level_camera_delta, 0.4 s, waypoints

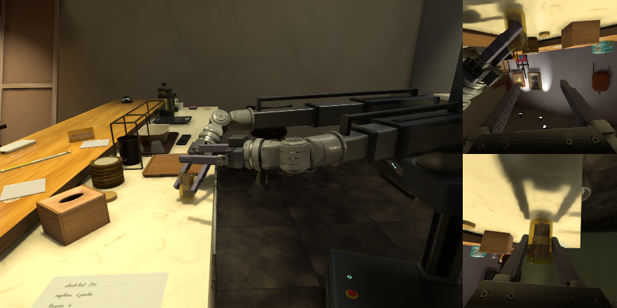R -127 332 694, -36 58 -73, 90 1 -43, 44. L -91 219 642, -92 10 39, -39 -2 -92, 80. Camera 378, 0 33 94, 100 1 0

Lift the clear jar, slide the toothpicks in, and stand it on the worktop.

R499509499505500496513 L500500500500500500500
